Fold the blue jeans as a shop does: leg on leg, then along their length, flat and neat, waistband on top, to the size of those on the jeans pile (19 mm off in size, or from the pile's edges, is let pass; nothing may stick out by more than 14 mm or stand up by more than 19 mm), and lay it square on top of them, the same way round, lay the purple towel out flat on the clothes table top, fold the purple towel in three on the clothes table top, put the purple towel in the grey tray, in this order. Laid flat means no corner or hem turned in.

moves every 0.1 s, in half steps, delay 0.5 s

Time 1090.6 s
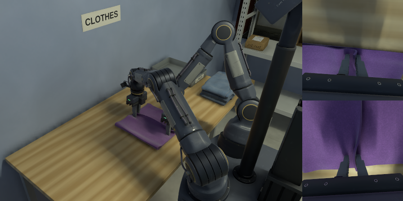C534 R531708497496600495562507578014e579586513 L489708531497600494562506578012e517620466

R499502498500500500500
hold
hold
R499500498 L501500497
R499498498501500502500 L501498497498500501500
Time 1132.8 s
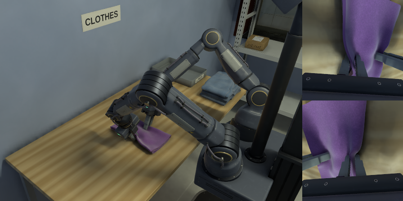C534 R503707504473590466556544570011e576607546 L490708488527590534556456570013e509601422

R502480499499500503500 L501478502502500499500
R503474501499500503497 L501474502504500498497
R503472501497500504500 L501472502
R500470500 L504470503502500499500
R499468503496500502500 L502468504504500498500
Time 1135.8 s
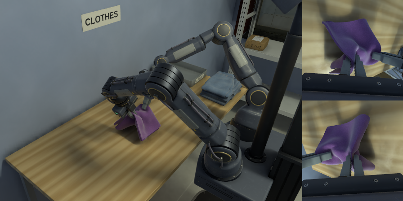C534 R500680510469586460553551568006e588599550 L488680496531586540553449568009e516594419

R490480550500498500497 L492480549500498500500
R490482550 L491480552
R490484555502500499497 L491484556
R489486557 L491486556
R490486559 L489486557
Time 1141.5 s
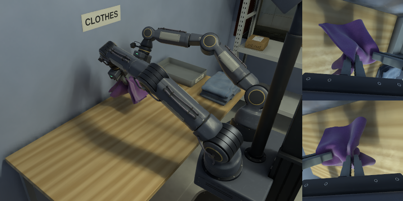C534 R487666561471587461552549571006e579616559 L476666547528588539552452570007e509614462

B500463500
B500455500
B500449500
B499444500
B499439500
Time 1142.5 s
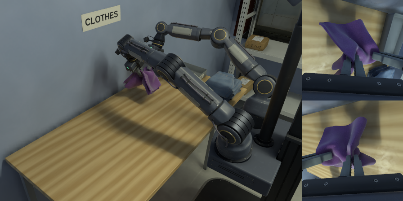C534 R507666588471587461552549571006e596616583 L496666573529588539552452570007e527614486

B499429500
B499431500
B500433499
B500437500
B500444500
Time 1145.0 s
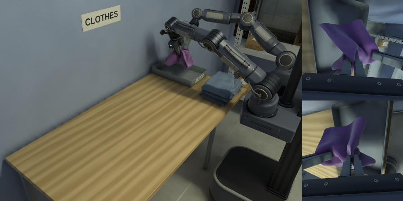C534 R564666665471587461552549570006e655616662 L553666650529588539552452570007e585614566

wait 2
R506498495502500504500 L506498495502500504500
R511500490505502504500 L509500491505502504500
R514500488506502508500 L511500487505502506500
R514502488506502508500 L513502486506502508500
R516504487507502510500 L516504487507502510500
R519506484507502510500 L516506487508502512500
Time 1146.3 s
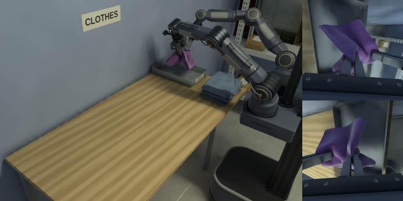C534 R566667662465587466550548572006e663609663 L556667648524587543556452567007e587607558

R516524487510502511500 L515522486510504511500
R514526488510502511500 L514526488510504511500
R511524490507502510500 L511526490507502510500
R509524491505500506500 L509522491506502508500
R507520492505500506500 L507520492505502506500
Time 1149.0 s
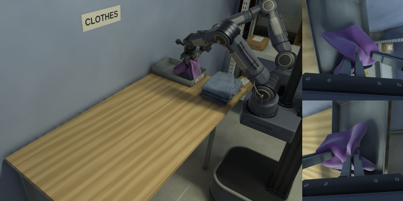C534 R579678651446582482543546578006e681595661 L567678638508582556569454556007e591596540

R485510510504498507500 L485510510505500504500
R480510515503500505500 L480508515505500504500
R479508515505500504500 L479508515504500507500
R479508515505498504500 L480508515504500507500
R482510514 L482510514
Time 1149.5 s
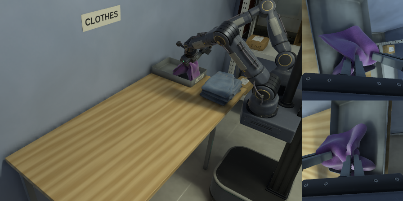C534 R578682652443581485542544579006e679595661 L566682638505581559570455555007e590597540

R484512513503500501500 L483512511501498502500
R486514512 L485514510
R486514512 L485514510
R488514511 L487516509
R487514509 L487514509
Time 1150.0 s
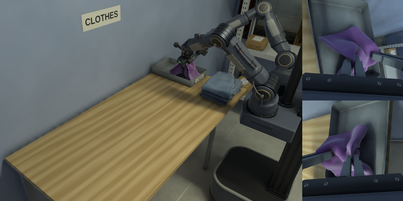C534 R572685656440579486539544581006e676599663 L561685642501579562572457554007e588600542

R488516508499500498500 L490514507497498499500
R490516507498500496500 L489514505496498497500
R492514506497498495500 L492516506496500497500
R492512506497498495500 L491514505496500497500
R494514505495500496500 L494514505495500496500
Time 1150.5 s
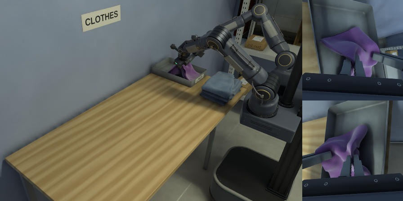C534 R568689659440579487539543581006e671603664 L556689645500579561572457555007e585604546

R494514505495500496500 L493512504495498496500
R496512505497500495500 L493512504495498496500
R495510503498500496500 L495510503496500497500
R495510503498500496500 L496508502496500497500
R497508504498500496500 L498508501496500497500
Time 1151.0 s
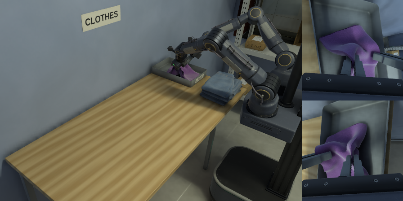C534 R565693661444581485541543581006e667608666 L553694647502581559570457557007e583608550

R500504500 L498504501
L500500500
hold
hold
hold
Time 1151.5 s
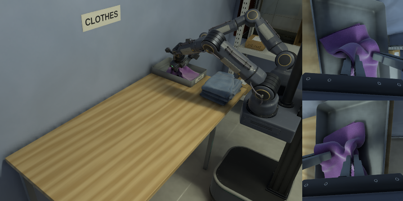C534 R563697662447583483542544579006e664612667 L551697648505583556568456559007e581611553

R502502499498500496500 L504500498496498497500
R504504498496498493500 L504504495495498494500
R506508495493498490500 L506508495492498493500
R508508494493500490510 L506510490491498491507
R508510494494500488508 L509510491491498491500
R508510494494498488517 L506510490489498492516
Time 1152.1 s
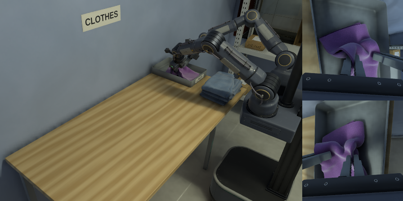C534 R563697662447583482543544579006e664613667 L551697648505583555568456559007e581612554

R509510495496498488500 L504508491487498493500
R509508500501500488522 L502508490489496497513
R506506504505500488500 L500508491489496501500
R505504506509500491500 L498504492489496505500
R506502508510502493500 L495502491488496508500
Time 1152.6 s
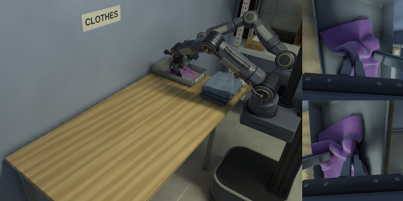C534 R564700662455586477546544577006e661615667 L553700646510586550563456564007e581614556

R508500507510502493500 L495500491490498507500
R507498505506502495500 L496498493494500505500
R504496503505502497500 L498496496496500505500
R503492501 L500492496
R503488501502500499503 L501488497500500500503
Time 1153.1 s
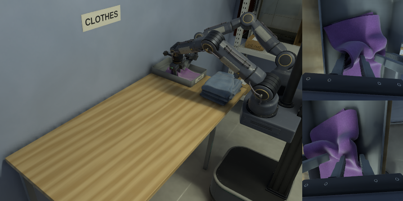C534 R566702662464591479550538578034e658616665 L552702644511591541560462570034e583614560

R504482500 L502482495500500500500
R505478502500500500510 L501478493500500500510
R509474504 L497474490
R511470508500500500514 L495470489500500500509
R514468511501500502500 L494466483501500502500
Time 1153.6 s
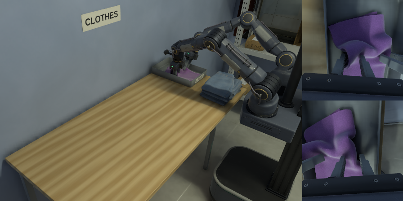C534 R567702663468593485553531579034e657614662 L551702643506593535561469572034e585612562

R519464515502500504508 L491464478502500504507
R523460518505500504500e531480509 L489462474504500507500
R526458520507500505506 L487458471505500509506
R527456522507500505500 L485454467503498510500
R530456523509500504504 L487454466502498508504
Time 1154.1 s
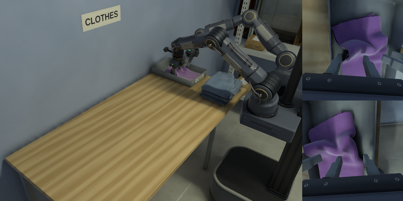C534 R568696665468593485553531579052e659611662 L550696641506593535561469573053e586609560

R529456521509502504500 L488456468503500510500
R527460518509502504500 L489462470503500510500
R522468516508502503500 L492468475500498509500
R517476511508500503500 L494474480499498507500
R510486506 L498486488
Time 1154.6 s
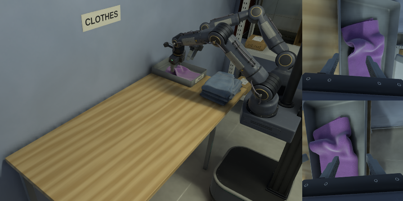C534 R574686670464593489551530580066e668605663 L547686634500593538563471572066e589601552

hold
hold
R501498497
hold
hold
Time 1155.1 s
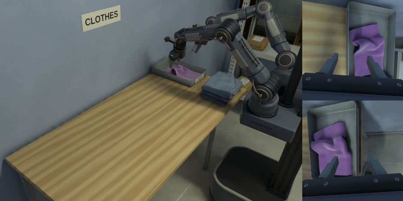C534 R580677675461592497551525582070e676597661 L544676627492592539564475572070e593595545

L497498515499496503500
L491500531496494505500
L491502543494492505500
L490504546494490505500
L490508550495488507500
L487510554495488507500
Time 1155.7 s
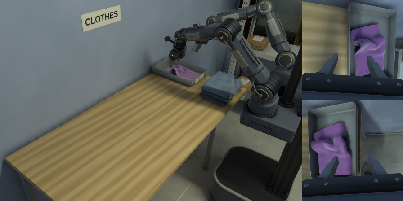C534 R580676675460592497551525582070e676597661 L544676626492592539564475572070e593595545

L487514554493488508500
L488516551493486508500
L490520550491484509500
L493522547491484509500
L495532547491484509500
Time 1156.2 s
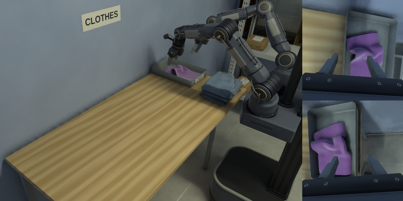C534 R580676675460592497551525582070e676597661 L541677637485593533559482579070e594599557

L496540545492484506500
L497546533491484505500
L498548521493484504500
L498548510496490505500
L501544502
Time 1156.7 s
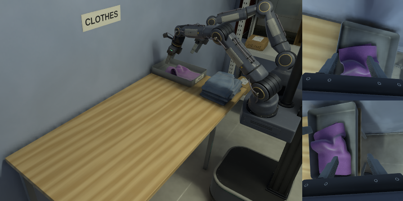C534 R580676675460592497551525582070e676597661 L537682651475594523549492587070e596609575

L503538496
L503532496
L501518497
hold
hold
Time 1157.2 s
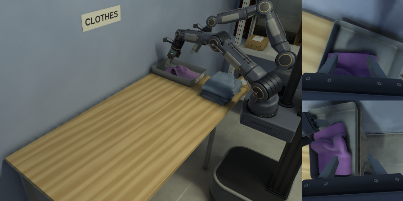C534 R580676675460592497551525582070e676597661 L536695660468594513537500593070e599624589

hold
L503500496
L503504496501500497500
L503506496
L501506497
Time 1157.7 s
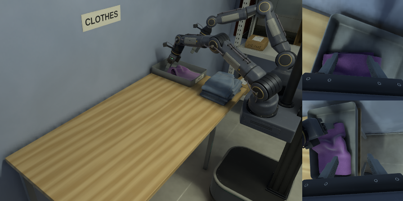C534 R580676675460592497551525582070e676597661 L536702660468594513537500593070e598626589

L501504497
L501504497
L501504497
L501504497
hold
L503502496
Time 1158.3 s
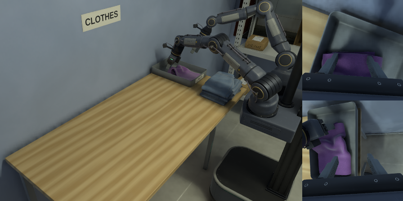C534 R580676675460592497551525582070e676597661 L537703660469594513537500593070e598626589

L503504496
hold
L502504499
L502504499
L501504497
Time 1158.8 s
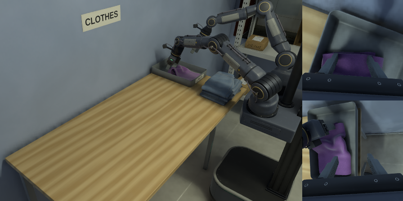C534 R580676675460592497551525582070e676597661 L537704659469594513537500593070e598627589

L501498497
hold
hold
hold
hold
hold
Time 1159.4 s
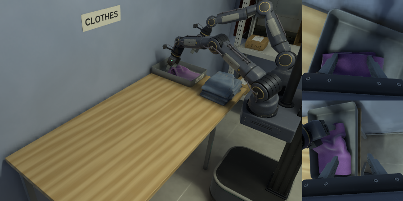C534 R580676675460592497551525582070e676597661 L537705659469594513537500593070e598627590

L500500500501502502500
L499500503
L498500505501504502500
L496500506501504502500
L496498506502504504500
L497500508502506504500
L497500508502506504500
L496500506501506502500
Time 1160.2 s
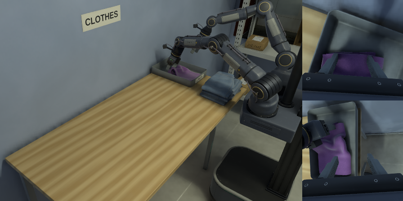C534 R580676675460592497551525582070e676597661 L536705660468594513538500592070e598627590

L496498506501504502500
L496500506501504502500
L497500508501504502500
L498500505501504502500
hold
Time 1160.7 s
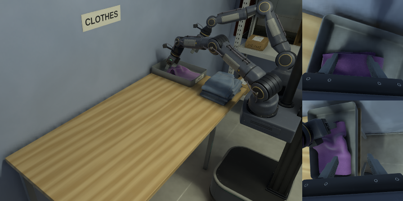C534 R580676675460592497551525582070e676597661 L535705662467593515542500591070e598629590

hold
hold
L499498503503502501500
L498498505
L496500506503504501500
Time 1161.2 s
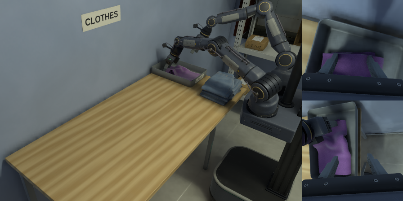C534 R580676675460592497551525582070e676597661 L534705664466593517545500589070e597631591

L497500508501504502500
L497500508502506504500
L497500508502506504500
L496498509502506504500
L496500509501506502500
L496500509503506501500
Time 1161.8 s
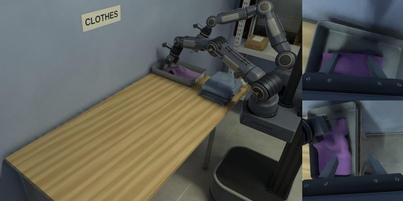C534 R580676675460592497551525582070e676597661 L534705665466592519547500588070e597632591

L496500509504506503500
L495500507502506504500
L495498507501506502500
L495498507501504502500
L496500506504504503500
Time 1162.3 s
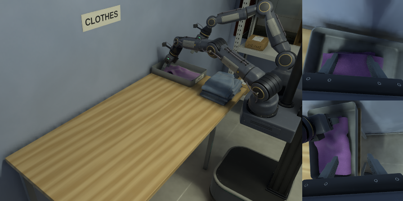C534 R580676675460592497551525582070e676597661 L533705668465591521552500586070e597634592

L499500507504506503500
L498498505
L498500505501504502500
L498500505501504502500
L497500504
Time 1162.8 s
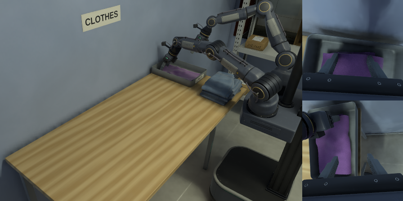C534 R580676675460592497551525582070e676597661 L531704671464590524556500583070e596638593

L499500503501502502500
hold
hold
hold
L501492497
